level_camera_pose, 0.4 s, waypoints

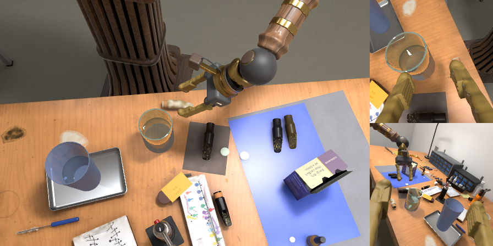R -412 517 489, 83 11 -54, -54 -5 -84, 100. L -6 734 347, -68 73 1, 2 0 100, 50. Camera 1774, -1 93 36, 100 1 0
R397629372583511446446495416100 L499683337432573501502500600050

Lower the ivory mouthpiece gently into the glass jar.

R397629372583512446446494416100 L503706350436576502503500600047
